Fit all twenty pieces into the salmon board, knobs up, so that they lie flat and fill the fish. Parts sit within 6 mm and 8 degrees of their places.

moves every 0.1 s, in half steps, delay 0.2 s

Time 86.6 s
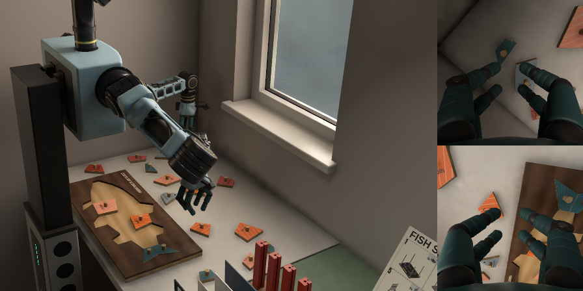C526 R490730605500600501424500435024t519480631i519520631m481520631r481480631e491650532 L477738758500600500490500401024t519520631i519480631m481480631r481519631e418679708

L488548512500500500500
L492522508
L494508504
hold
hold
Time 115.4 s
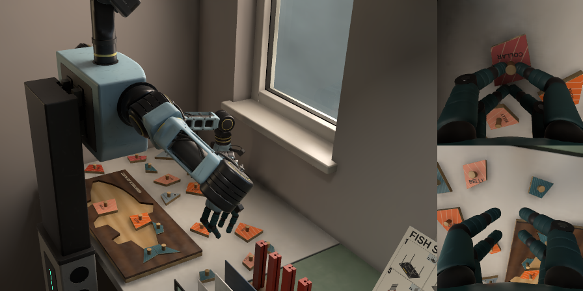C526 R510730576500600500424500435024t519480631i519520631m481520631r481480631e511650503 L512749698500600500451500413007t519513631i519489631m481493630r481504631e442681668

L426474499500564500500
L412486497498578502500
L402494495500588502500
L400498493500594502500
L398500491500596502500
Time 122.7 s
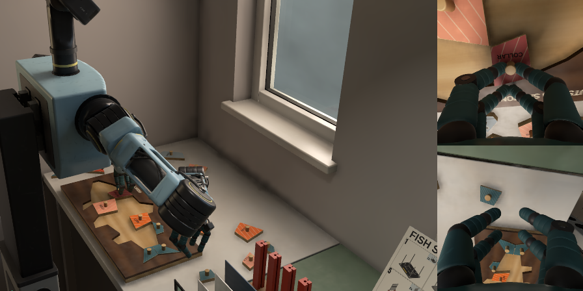C526 R490730553500600500424500435024t519480631i519520631m481520631r481480631e491650480 L426751664500600500458500591007t519512630i519489631m481493630r481504631e351681660

Lt500503500i500497500m500497500r500503500
Lt500505500i500495500m500495500r500505500
Lt500509500i500491500m500490500r500513500
Lt500506500i500491500
Lt500501500i500492500m500493500
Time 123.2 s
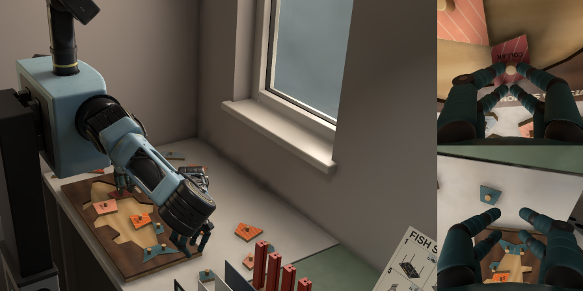C526 R490730553500600500424500435024t519480631i519520631m481520631r481480631e491650480 L426751664500600500458500591017t519518631i519485631m481488631r481510631e351681660

L498496500i500494500r500505500
L500474502
L500452506502502500500i500501500
L500450520502504500500i500503500
L501464542500506500500i500504500
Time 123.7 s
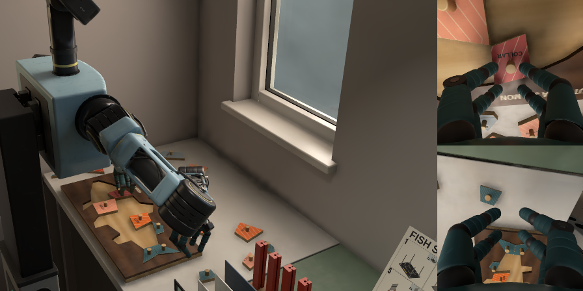C526 R490730553500600500424500435024t519480631i519520631m481520631r481480631e491650480 L426748664500600500458500591027t519519631i519476631m481481631r481519631e350680661

L503484572500510500500
L505494602500514500500
L508498632500518500500e526484538
L510498652500520500500t500501500e536484540
L510496664500522500500e547486541
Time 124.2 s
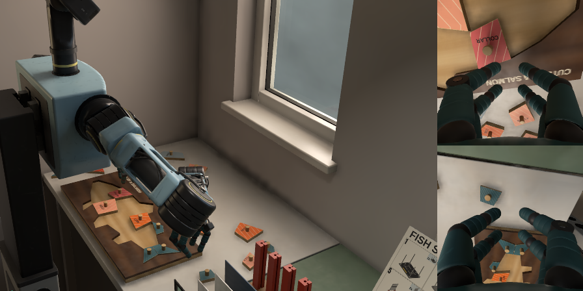C526 R490730553500600500424500435024t519480631i519520631m481520631r481480631e491650480 L427744679500600500465500594023t519519631i519480631m481481631r481520631e352676667

L510496670502522500500
L510496672502522500500
L510496670502522498500
L510496660502522498500
L508498648504520498500
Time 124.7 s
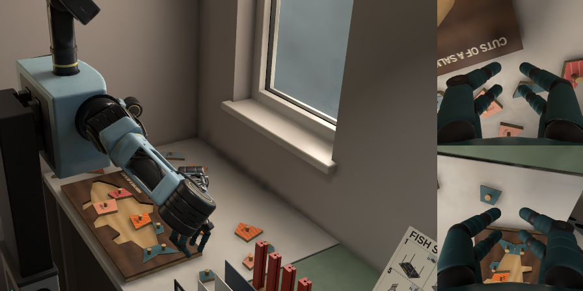C526 R490730553500600500424500435024t519480631i519520631m481520631r481480631e491650480 L429744712500600499479501598023t519520631i519480631m481481631r481520631e364674675

L505506622504516500500
L505516600504514500500
L503520570
L503518546504506500500
L500512524504504502500
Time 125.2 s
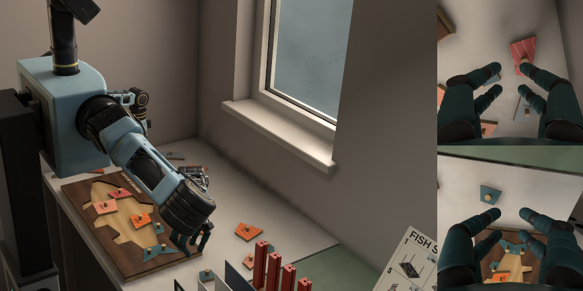C526 R490730553500600500424500435024t519480631i519520631m481520631r481480631e491650480 L430746736501600498490502599023t519520631i519480631m481481631r481520631e382671680

hold
hold
hold
hold
hold
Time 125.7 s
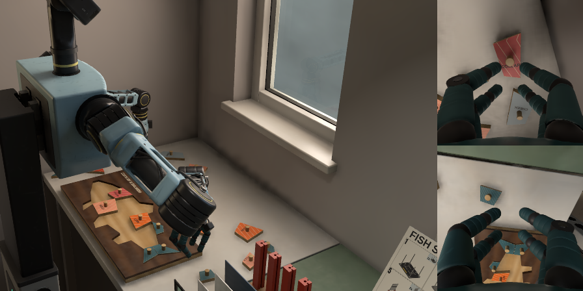C526 R490730553500600500424500435024t519480631i519520631m481520631r481480631e491650480 L430748739500600500492500600023t519520631i519480631m481481631r481520631e386670681

hold
L500498496
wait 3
L498514498
L500530498500500498500
L500540498
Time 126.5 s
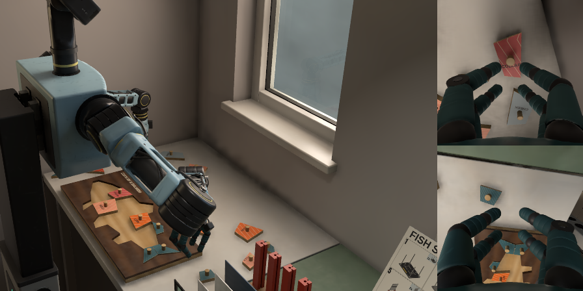C526 R490730553500600500424500435024t519480631i519520631m481520631r481480631e491650480 L430748739500600500492500600023t519520631i519480631m481481631r481520631e386670681

L500536498t500496500i500505500m500505500r500495500
L500524498
Lt500496500i500505500r500495500
Lt500496500i500505500m500505500r500494500
Lt500496500i500505500m500505500r500495500
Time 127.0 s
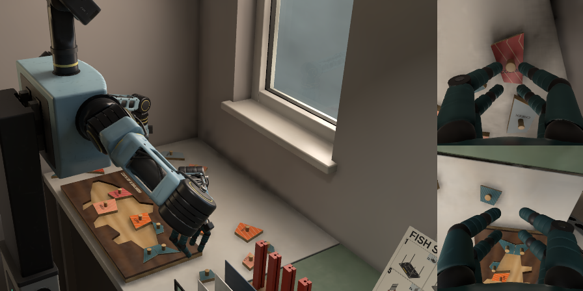C526 R490730553500600500424500435024t519480631i519520631m481520631r481480631e491650480 L431754739501600500492500600017t519517631i519484631m481484631r481516631e391670680

Lt500496500i500505500r500495500
Lt500501500i500500499m500505500r500494500
Lm500505500r500495500
Lm500505500r500494500
Lm500505500
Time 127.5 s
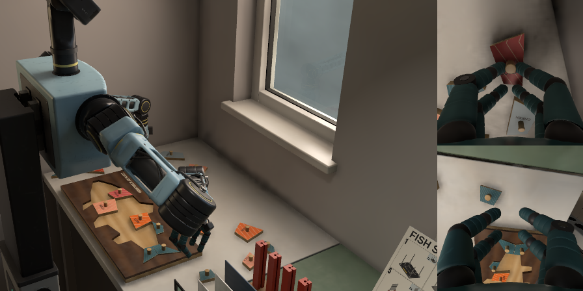C526 R490730553500600500424500435024t519480631i519520631m481520631r481480631e491650480 L431755739500600500492500600011t519515631i519487631m481490631r481509631e391670680

Lt500496499i500505499m500504498r500495498
Lt500493498i500510497m500508496r500491495
L498494498t500490496i500514495m500512493r500487492
L498472498t500492497i500512495r500488493
L498448496500496500500t500492497r500488494
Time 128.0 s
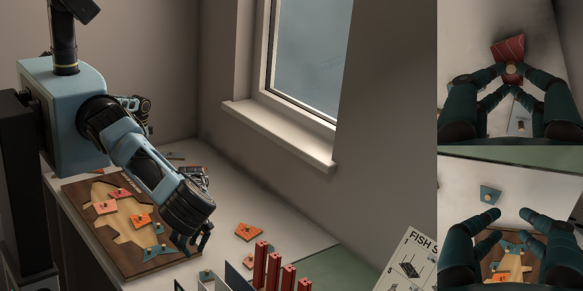C526 R490730553500600500424500435024t519480631i519520631m481520631r481480631e491650480 L431755739500600500492500600009t519513631i519489630m481493631r481505631e391670680

L494434488500488500500i500512495
L492434480500476500500
L488450468500460500500
L483464458498444500500
L479480446498426500500
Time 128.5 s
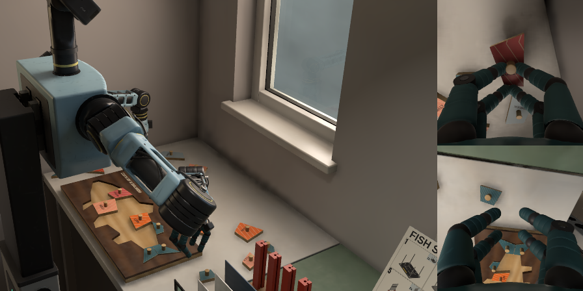C526 R490730553500600500424500435024t519480631i519520631m481520631r481480631e491650480 L430745738500600501484499599007t519513630i519489630m481494630r481505630e381670681

L475490438498414500500
L471496432498406500500
L469498428498402498500
L469500426498402498500
L467500424498402498500e443526457
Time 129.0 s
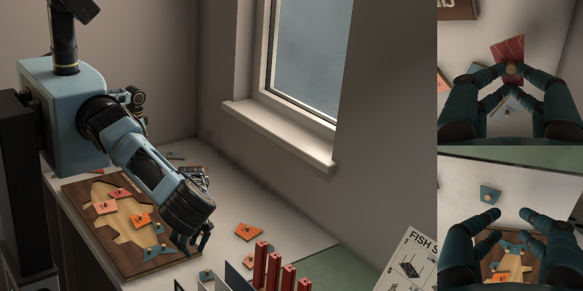C526 R490730553500600500424500435024t519480631i519520631m481520631r481480631e491650480 L426742727500600501438499578007t519513630i519489630m481494630r481505630e368674676

L465500422498402500500
L463500420498402500500
L463500418498402500500
L463500418498400500500
L463500416498400500500
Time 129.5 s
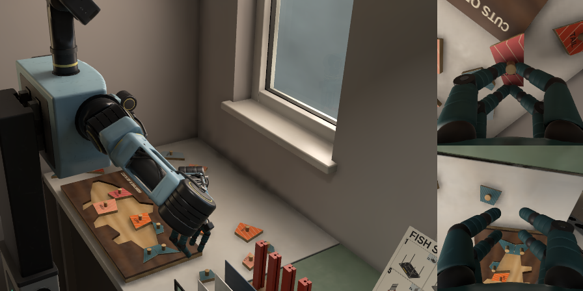C526 R490730553500600500424500435024t519480631i519520631m481520631r481480631e491650480 L420742712500600501403500523007t519513630i519489630m481494630r481505630e357678667

L463500414498402500500
L465500410498402500500
L465500410498402500500
L467500408498402500500e479532396
L467500406498402502500
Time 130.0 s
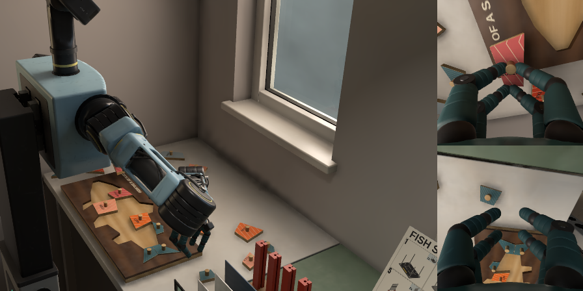C526 R490730553500600500424500435024t519480631i519520631m481520631r481480631e491650480 L414742696501600500409501458007t519513630i519489630m481494630r481505630e349684652

L469500404498402502500
L471500402500404502500
L471500402500404500500
L473500402500404500500
L475500402498402500500
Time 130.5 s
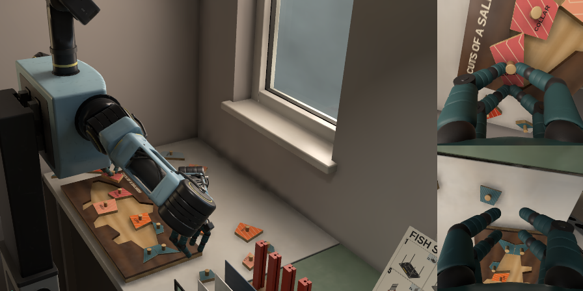C526 R490730553500600500424500435024t519480631i519520631m481520631r481480631e491650480 L408742677500600500454500411007t519513630i519489630m481494630r481505630e346689629

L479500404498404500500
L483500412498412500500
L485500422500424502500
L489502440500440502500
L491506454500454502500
